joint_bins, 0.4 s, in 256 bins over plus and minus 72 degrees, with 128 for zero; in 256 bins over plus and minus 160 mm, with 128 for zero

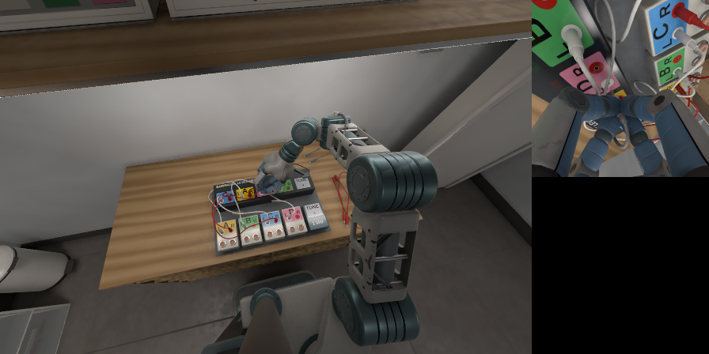R joints -55 -28 38 86 -60 54 -66, 1 519 112, -53 -15 -84, -78 -30 55, 6, tips 0 -12 156, 11 0 157, 0 13 156, -11 0 158. Torso joints 521. Base. Head 78 60. Camera -46 228 696, 10 49 -87, 98 -21 0

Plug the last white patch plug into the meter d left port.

129 125 126 131 131 126 125 1 128 128 128 128 128 128 128 128 128 128 128 128 128 128 128 128 128 128
